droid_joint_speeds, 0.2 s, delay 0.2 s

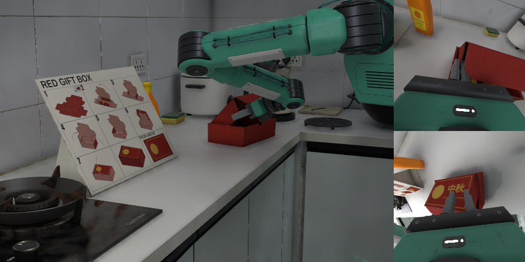R joints 88 44 -94 108 87 -54 63, 605 -93 165, 23 48 -85, 8 -88 -47, 22. L joints 81 24 -117 126 6 -102 124, 539 83 96, 91 10 -41, 15 -99 8, 2. Torso joints 623. Base. Camera -483 1497 400, 63 -75 -20, -77 -64 0

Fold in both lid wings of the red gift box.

[-0.02, -0.12, -0.04, -0.01, 0.02, 0.04, 0.11, 0.80, 0.02, 0.01, 0.01, 0.02, 0.02, -0.01, -0.01, 1.00, -0.011, 0.000, 0.000, 0.00]
